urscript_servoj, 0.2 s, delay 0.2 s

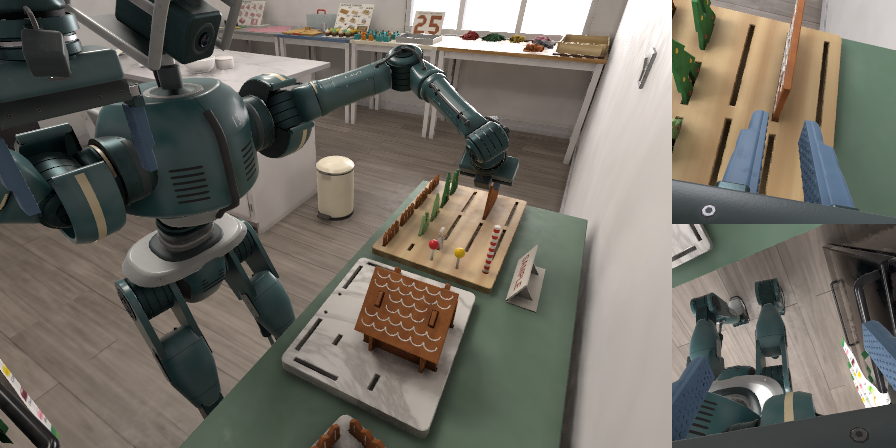R joints 157 56 -106 112 -39 112 -118, 270 -239 393, 0 0 -100, 0 -100 0, 110. L joints 119 56 -131 93 71 -101 128, 462 496 148, -9 69 -72, 99 12 -1, 24. Torso joints 365. Base. Camera 700 -355 573, -54 64 -55, 77 64 -1
servoj([2.7400, 0.9687, -1.8504, 1.9610, -0.6834, 1.9550, -2.0616]) # right
rq_move(0) # right
servoj([2.0769, 0.9748, -2.2878, 1.6266, 1.2408, -1.7631, 2.2293]) # left
rq_move(199) # left
set_torso([0.365])
set_base([0.000, 0.000, 0.0000])

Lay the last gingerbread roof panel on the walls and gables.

servoj([2.0020, 1.0135, -2.2744, 1.6088, 1.1666, -1.7208, 2.2390]) # left
